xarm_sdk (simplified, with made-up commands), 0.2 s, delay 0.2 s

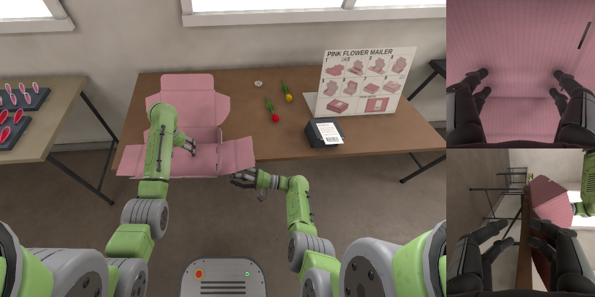R 476 -47 738, 23 97 -8, 0 8 100, 31, tips 18 -28 145, 18 19 143, -18 19 144, -18 -20 144. L 574 188 779, 14 0 -99, 0 100 0, 110, tips 18 64 147, 18 -63 147, -18 -63 147, -18 63 147. Base. Head 0 55. Camera 102 -2 1470, 57 0 -82, 0 -100 0
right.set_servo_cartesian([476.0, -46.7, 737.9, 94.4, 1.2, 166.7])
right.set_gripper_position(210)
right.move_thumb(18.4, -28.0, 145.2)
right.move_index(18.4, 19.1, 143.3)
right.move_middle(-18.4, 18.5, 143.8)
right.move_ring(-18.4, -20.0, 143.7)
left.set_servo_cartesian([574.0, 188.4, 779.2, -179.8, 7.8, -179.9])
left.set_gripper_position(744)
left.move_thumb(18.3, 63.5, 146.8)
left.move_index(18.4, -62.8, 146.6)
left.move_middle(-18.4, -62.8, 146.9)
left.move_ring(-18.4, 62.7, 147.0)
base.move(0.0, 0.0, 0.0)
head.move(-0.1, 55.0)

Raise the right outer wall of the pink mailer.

right.set_servo_cartesian([488.6, -41.3, 786.9, 99.0, 0.8, 173.9])
right.set_gripper_position(317)
right.move_thumb(18.4, -31.4, 146.4)
right.move_index(18.4, 32.7, 147.1)
right.move_middle(-18.4, 37.9, 147.2)
right.move_ring(-18.4, -31.0, 146.4)
left.set_servo_cartesian([571.0, 189.6, 768.0, -180.0, 7.8, -179.9])
left.set_gripper_position(644)
left.move_thumb(18.4, 55.4, 147.8)
left.move_index(18.4, -48.7, 149.4)
left.move_middle(-18.4, -63.0, 147.0)
left.move_ring(-18.4, 62.9, 147.0)
base.move(0.1, 0.0, 0.0)
